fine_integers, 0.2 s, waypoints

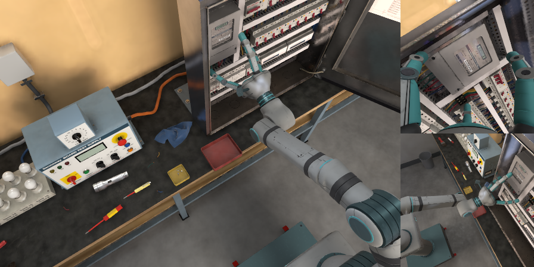R 807 -84 1251, 97 0 26, -13 -87 48, 184, tips 0 -106 178, 92 53 179, -91 53 179. Camera 231 382 2040, 42 -21 -88, -53 -85 -4
80679,-8399,125076,16392,4349,21395,18450,0,-10593,17848,9170,5302,17886,-9134,5297,17904

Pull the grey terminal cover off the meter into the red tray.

82298,-7381,125041,16411,4342,21391,18411,0,-10633,17833,9160,5305,17892,-9124,5296,17911
